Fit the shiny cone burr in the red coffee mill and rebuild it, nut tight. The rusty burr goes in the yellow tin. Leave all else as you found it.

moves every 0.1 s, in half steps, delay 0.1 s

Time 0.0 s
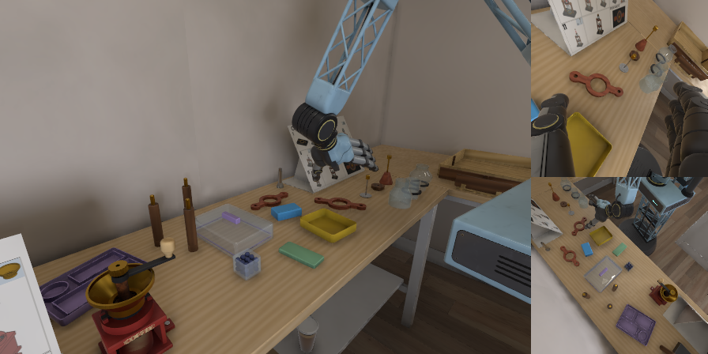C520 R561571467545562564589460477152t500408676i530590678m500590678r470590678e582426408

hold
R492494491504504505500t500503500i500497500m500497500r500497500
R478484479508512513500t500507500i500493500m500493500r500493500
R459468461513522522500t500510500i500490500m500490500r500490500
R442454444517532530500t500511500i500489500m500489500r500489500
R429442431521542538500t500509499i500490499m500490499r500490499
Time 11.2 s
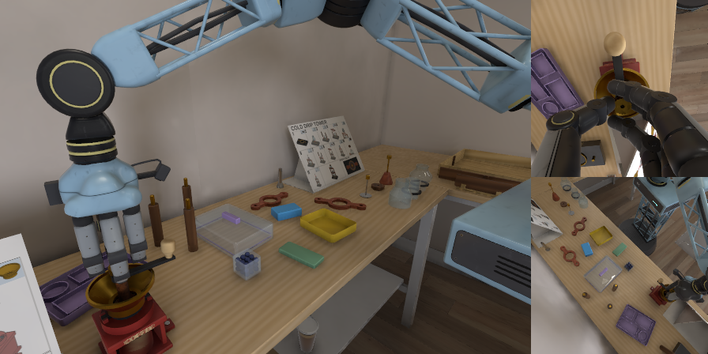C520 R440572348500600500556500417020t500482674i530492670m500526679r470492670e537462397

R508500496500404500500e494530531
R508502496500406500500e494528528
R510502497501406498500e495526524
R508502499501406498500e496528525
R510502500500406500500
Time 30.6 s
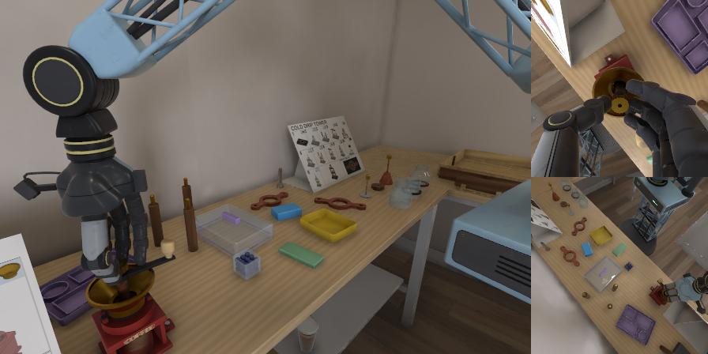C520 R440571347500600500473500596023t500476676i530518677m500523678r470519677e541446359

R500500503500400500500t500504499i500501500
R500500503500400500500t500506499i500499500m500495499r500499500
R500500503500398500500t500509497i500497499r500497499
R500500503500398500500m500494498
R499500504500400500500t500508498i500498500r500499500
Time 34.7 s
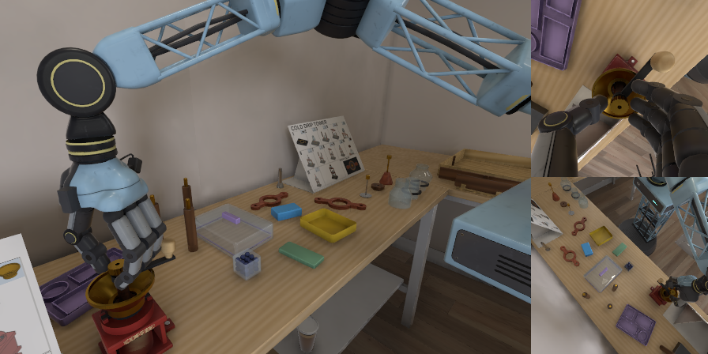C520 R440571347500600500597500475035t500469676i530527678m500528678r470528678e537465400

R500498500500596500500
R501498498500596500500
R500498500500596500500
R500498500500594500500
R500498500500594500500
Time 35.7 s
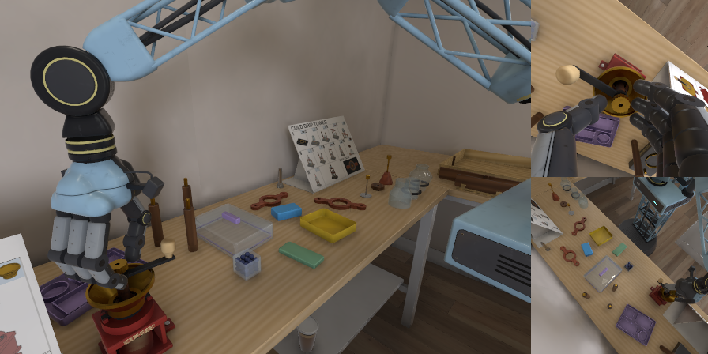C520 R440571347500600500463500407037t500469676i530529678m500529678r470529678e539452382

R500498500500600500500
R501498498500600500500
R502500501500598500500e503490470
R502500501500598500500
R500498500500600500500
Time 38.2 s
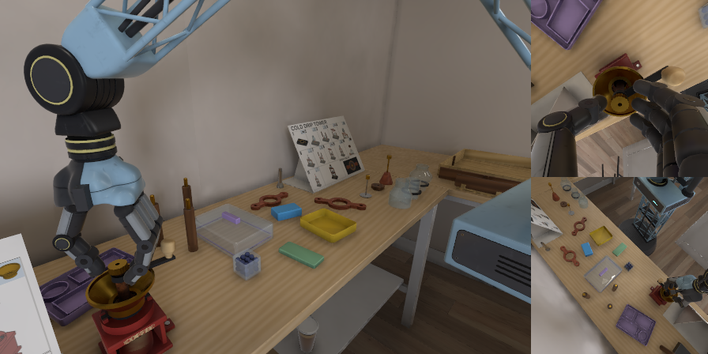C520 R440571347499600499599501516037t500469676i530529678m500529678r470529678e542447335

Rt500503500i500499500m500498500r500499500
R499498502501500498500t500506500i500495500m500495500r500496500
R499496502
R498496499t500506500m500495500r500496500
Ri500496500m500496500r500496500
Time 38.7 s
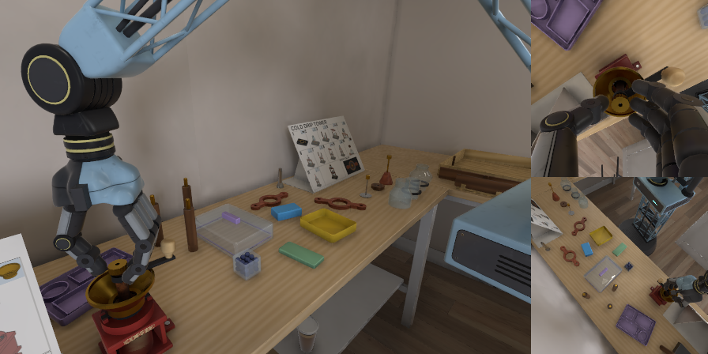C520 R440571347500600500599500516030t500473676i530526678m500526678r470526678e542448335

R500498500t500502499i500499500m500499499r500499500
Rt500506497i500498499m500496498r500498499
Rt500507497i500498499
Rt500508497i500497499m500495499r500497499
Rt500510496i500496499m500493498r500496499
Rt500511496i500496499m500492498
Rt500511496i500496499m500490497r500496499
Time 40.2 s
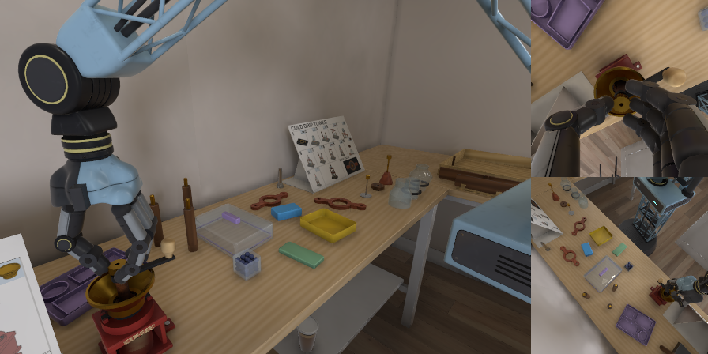C520 R440570347500600500598500520022t500479675i530517676m500525678r470518676e542448335

R503496502500404500500
R503498502500400500500i500499500
R502498504500400500500t500511496
R502498504500400500500m500489497r500499500
R502498504500400500500
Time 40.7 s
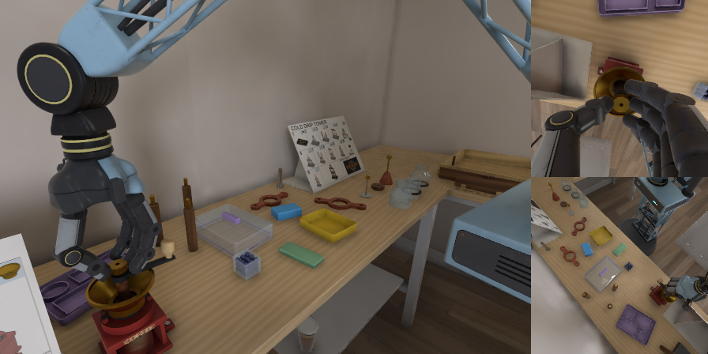C520 R440570346500600501550499586022t500479675i530516676m500524678r470517676e542446344

R501496506499400502500
R500498507499400502500
R500498507500400500500
R498498506500400500500
R498498506500400500500
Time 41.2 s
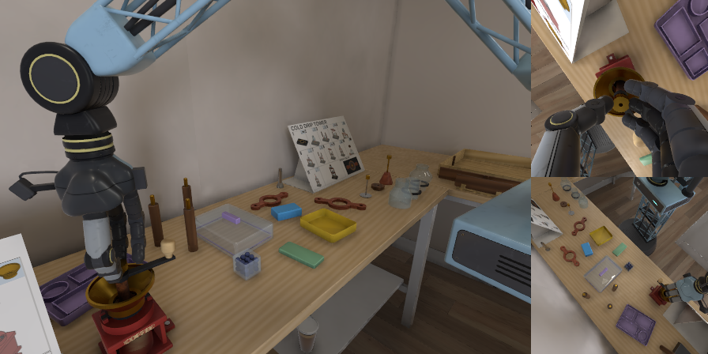C520 R440570346500600501465500594022t500479675i530516676m500524678r470516676e541446353

R498498506499398502500e499504552
R496498505499398502500
R495498506499400502500
R495498506500400500500
R496498505500400500500
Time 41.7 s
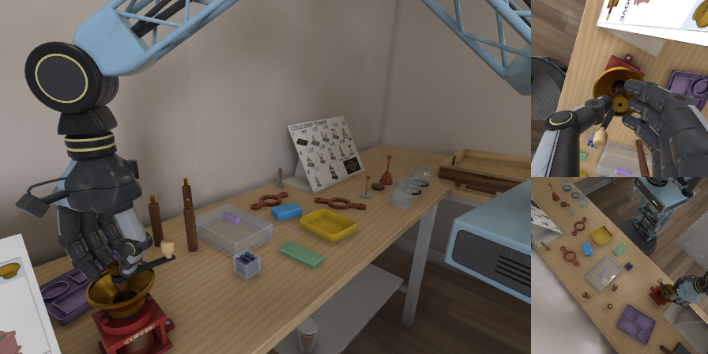C520 R441570347500600500405500532022t500478675i530516676m500523678r470516676e541446364

R496500505500400500500
R495498504499400502500
R495498504499400502500
R495498504499400502500
R496500502500400500500
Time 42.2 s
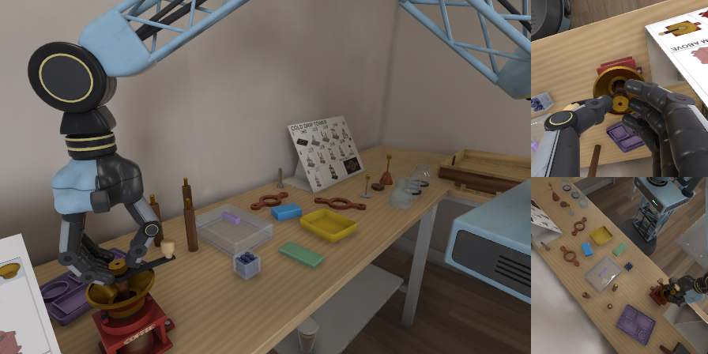C520 R441570347500600500415500448022t500478675i530516676m500523678r470516676e540449374

R496500502500400500500
R497500500500400500500
R497498500499402502500
R497500500499404502500t500512496i500499500m500489497
R497500500500404500500e493524540
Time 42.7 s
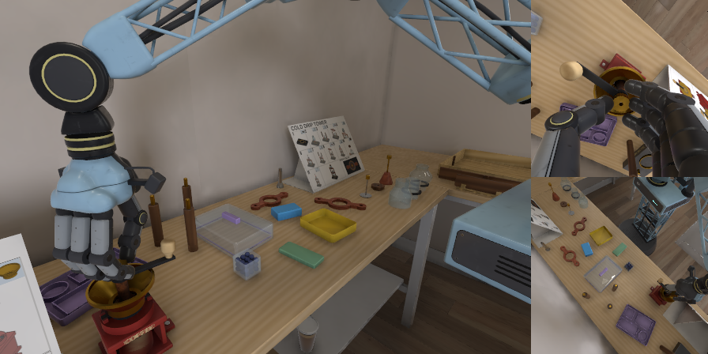C520 R440570347500600500485500401022t500479675i530516676m500524678r470516676e539453384

R498500499500404500500
R500500497500404500500m500487496r500499500
R500500497500404500500
R501500498500404500500
R501500498500404500500
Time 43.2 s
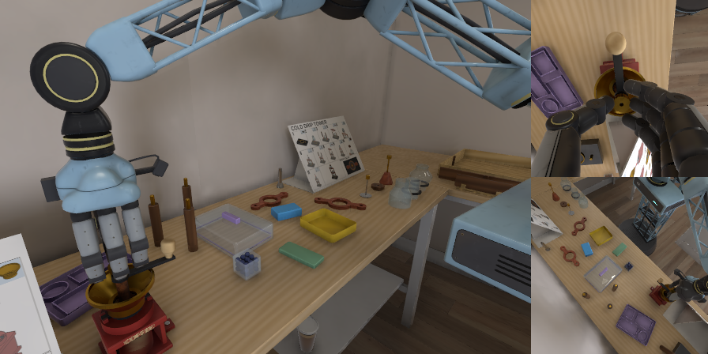C520 R440570347501600500564500424022t500480675i530515676m500525679r470515676e538459392

R503500500500404500500
R503500500500404500500
R504500501500404500500e495530534
R504502501500406500500e492548547
R503502502500408500500e491554548
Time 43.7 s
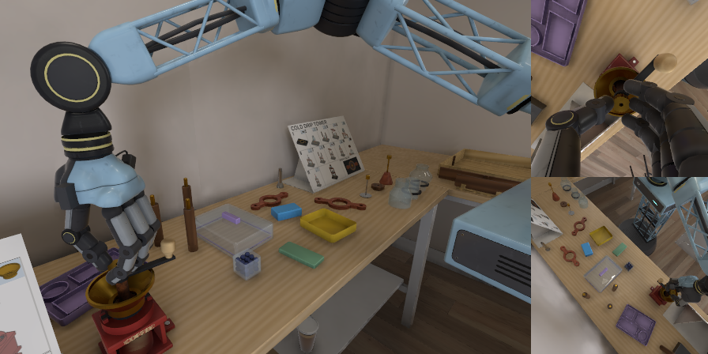C520 R440570347500600501600500498022t500479675i530515676m500524679r470515676e536465400

R505500504498428499500
R505498504500462500500
R505496504
R505494504
R504494505
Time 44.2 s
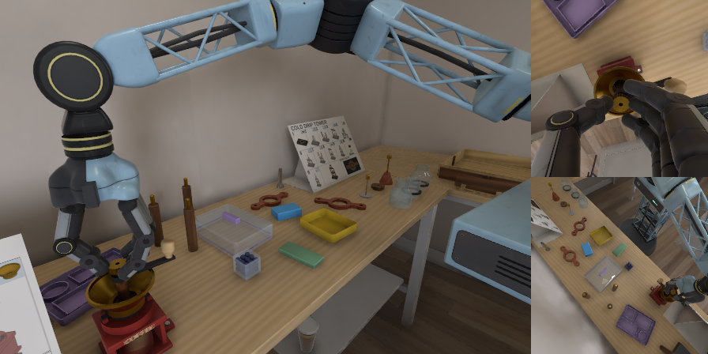C520 R440569346500600500592500539022t500479676i530515676m500524678r470515676e535472406

hold
R504494505
hold
Rt500512496m500489497
R502494501
R498494499t500511496
hold
Rm500487496
R500496500500500500500t500509497m500488496r500501501
Rt500508497i500501501
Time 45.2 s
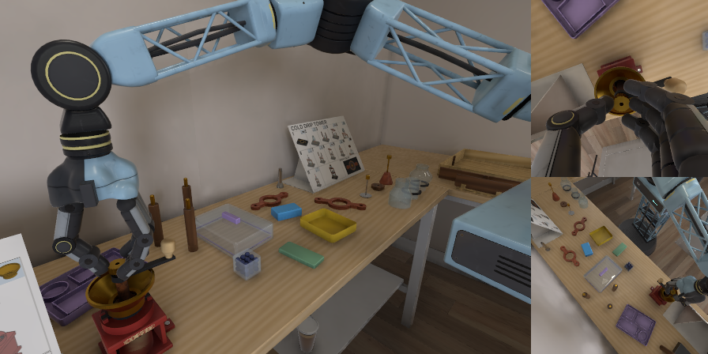C520 R439569346500600500592500538022t500479676i530515676m500525679r470515676e535472406

Rm500489497r500501501
Rt500504499m500494498
R502498501500502500500t500499500i500499499m500499500r500499499
R503500502500506500500i500500499m500501500r500500499
R503502502500508500500t500499500
R503502502500512500500t500499500i500502500m500501500r500502500
R504504501500518500500i500502500r500502500
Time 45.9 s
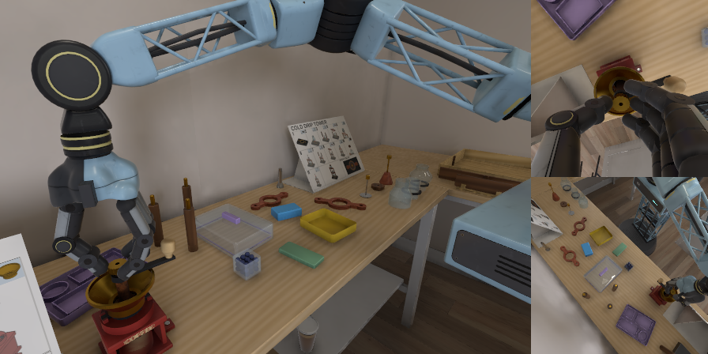C520 R440569346500600500594500534026t500477676i530515676m500526679r470516676e535472405

R504504501500538500500t500495499i500506500m500505499r500506500
R502502501500566500500t500490499i500510501m500506499r500510501
R500500500500584500500t500490499i500510502m500504499r500510502e507462465
R500498500500590500500t500494500i500508502m500501500
R500496500500590500500t500498500i500505501m500498499r500504501
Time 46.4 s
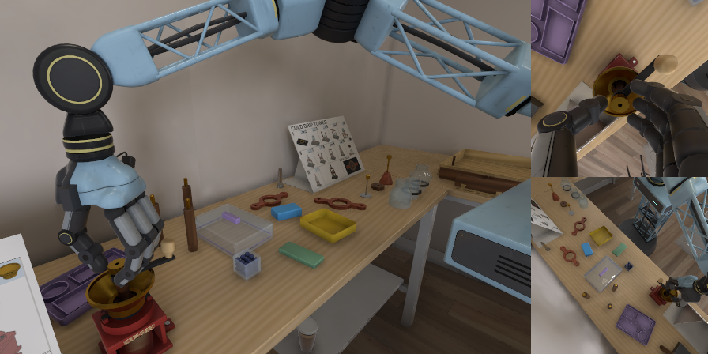C520 R440570347500600500599500485040t500468676i530525677m500531679r470526677e536467402

R500498500500592500500t500501500
R500498500500592500500r500502500
R501498498500594500500
R502498501500594500500
R500500500500594500500
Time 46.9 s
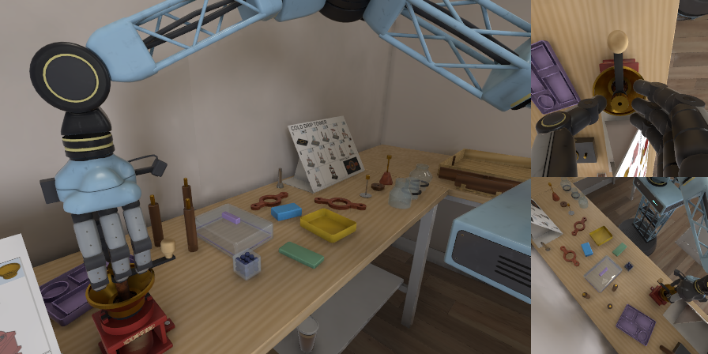C520 R440570347500600500556500417038t500468676i530529678m500529678r470529678e537460393

R500498500500596500500
R500500500500598500500
R502498501500598500500
R501500498500596500500
R500498500500598500500
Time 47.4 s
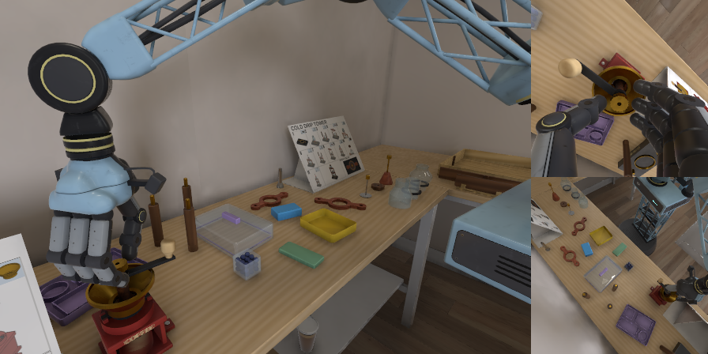C520 R440570347500600500482500402038t500468676i530529678m500529678r470529678e539454384

R500498500500598500500
R500498500500598500500
R500498500500582500500
R502498501500548500500
R502500501
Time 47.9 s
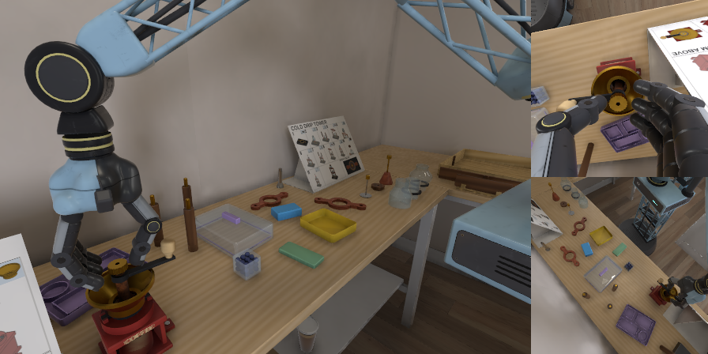C520 R440570346500600500412500452038t500468676i530529678m500529678r470529678e540450375

hold
hold
R503500500t500502500i500498500m500498500r500498500
R506500499t500506500i500494500m500495500r500494500
Rt500509500i500491500m500491500r500491500
Ri500494500m500494500r500494500
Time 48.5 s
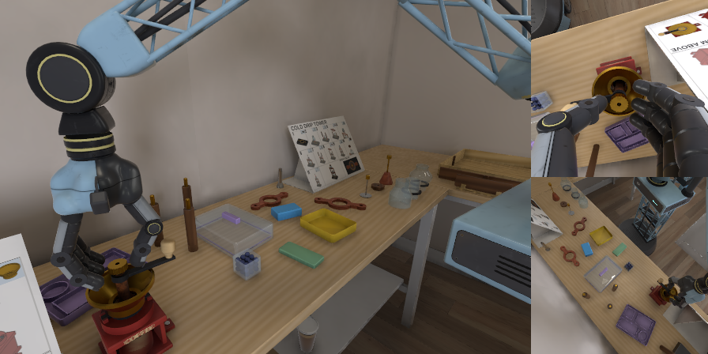C520 R440570347500600500411500454035t500470676i530527678m500528678r470528678e540449374

R503500502t500503499i500499500m500499500r500499500
R505500504t500506498i500498499m500497499r500498499
Rt500511496i500496498m500494498r500496498
Rr500495498
Rt500510497i500495499m500491498r500495499
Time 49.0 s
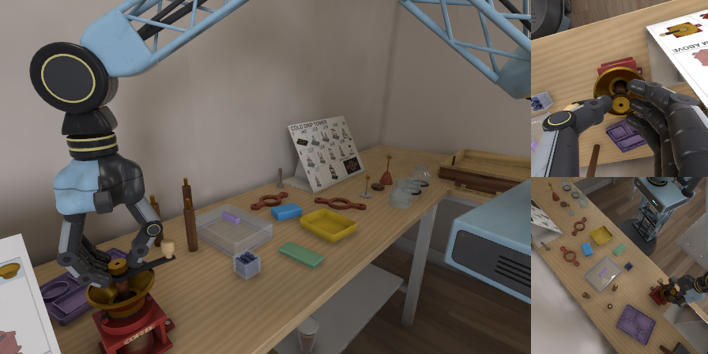C520 R441570347500600500411500454024t500478675i530521677m500525678r470521677e541449374

R500498500500494500500m500490498
R500498500500460500500i500497500r500497500
R499498502500424500500t500509497m500489497
R499498502500404500500t500510497i500498500m500488497r500498500
R499498502500400500500e492522544
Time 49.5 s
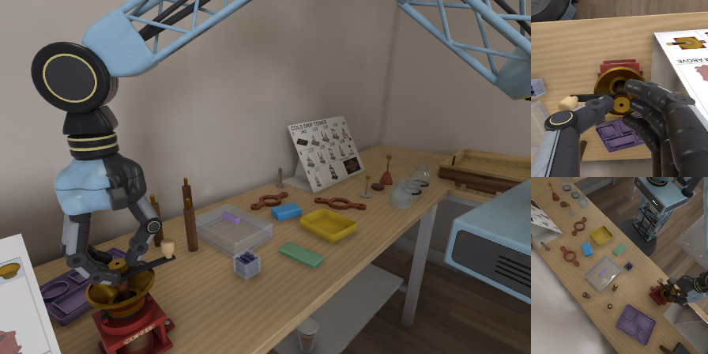C520 R441570347500600500426500432022t500479675i530516676m500525679r470516676e540449377

R499498502500402500500
R497500500500404500500t500511496i500499500r500499500
R498500499500406500500i500499500m500487496r500499500
R498500499500406500500
R498500499500406500500
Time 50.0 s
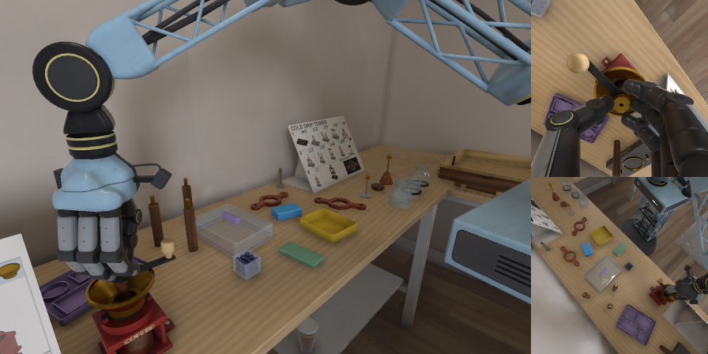C520 R440570347500600500495500400022t500480675i530514676m500525679r470514676e539455388

R498500499500404500500
R500500497500404500500
R500500497500406500500
R500500497500406500500e493528530
R502500497500406500500
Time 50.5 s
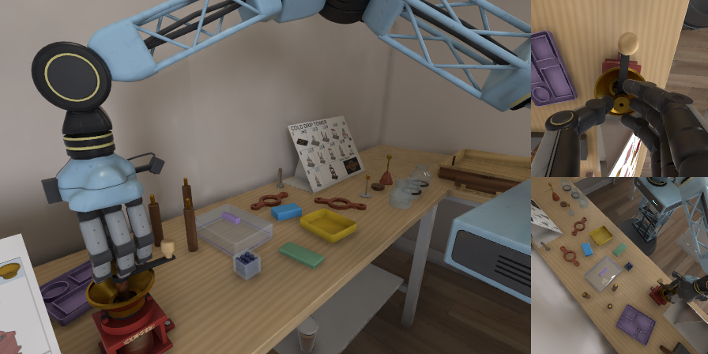C520 R440570347500600500577500436022t500480675i530513676m500525679r470514676e537461395

R502500497500404500500
R502500497502404501500
R502502497500406500500
R504500498500430500500e496524522
R503498500500466500500
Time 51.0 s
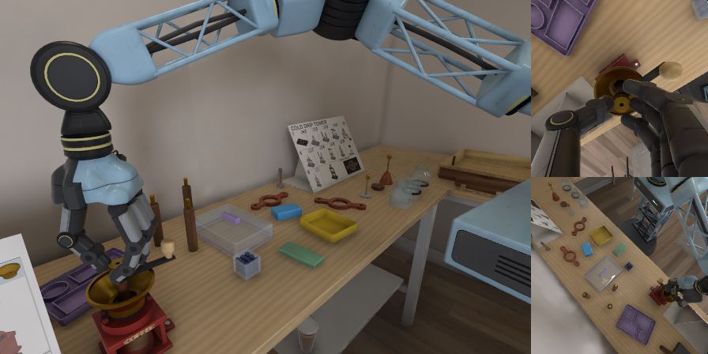C520 R439569347500600500600500507022t500480675i530513676m500525679r470514676e536467401

R503496500
R503492500500500500500
hold
hold
hold
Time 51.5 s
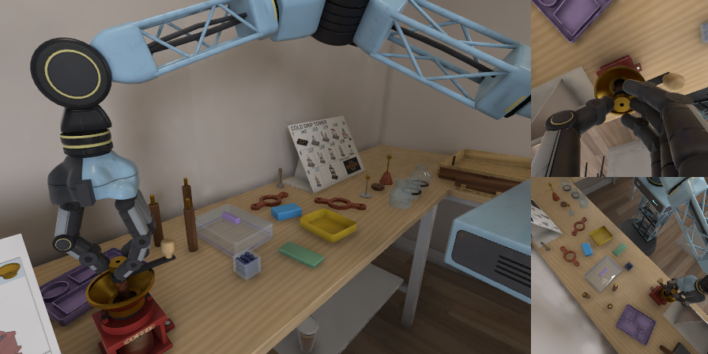C520 R440568346500600500595500531022t500480675i530513676m500525679r470514676e536469403

R502498501
R502488501
R499476502500502500500
R487458510500514500500
R474444528500530500500t500509497i500499500m500485496r500499500
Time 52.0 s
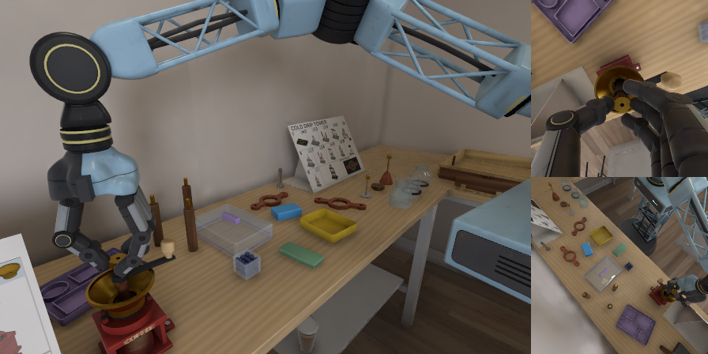C520 R440567346500600500595500530022t500481675i530513676m500526679r470514676e536468403

R461436555500554500500
R458436579498576499500
R471458598500594500500
R493488602500602500500
R512528587500600500500e522484527
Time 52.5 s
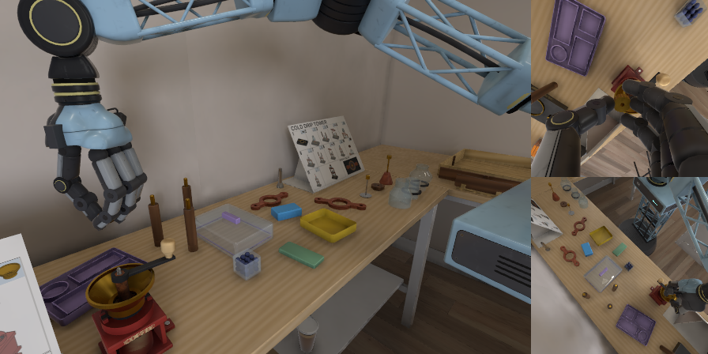C520 R431552361500600500597500478022t500481675i530513676m500526679r470513676e538463401

R522554564502596501500e518488523
R524574541503592500500
R523578530500592500500
R520582523500590500500
R516586519500590500500
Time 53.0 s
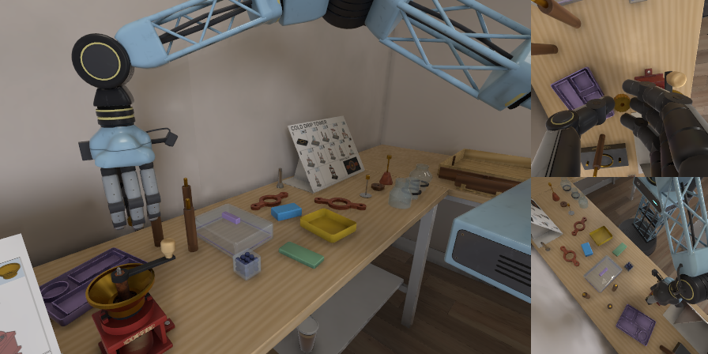C520 R436566377500600500547500412022t500481675i530513676m500526679r470513676e542461405

R515590514500590500500
R513602510500590500500
R511612508502590501500m500484495
R506612505502578501500
R503598502500560500500
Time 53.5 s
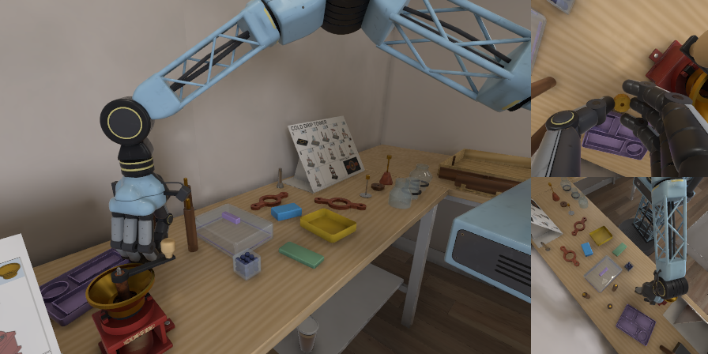C520 R439591381500600500469500405022t500481675i530513676m500526679r470513676e537465401

R503576502500538500500
R502552501500518503500
R501528498500506503500
hold
hold
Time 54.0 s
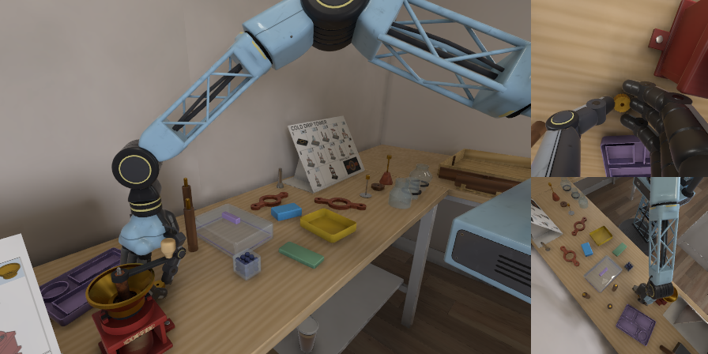C520 R440609381500600500441500419021t500481675i530513676m500526679r470513676e532472398

hold
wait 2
R500500500
R500504500
R500510500
R500512500
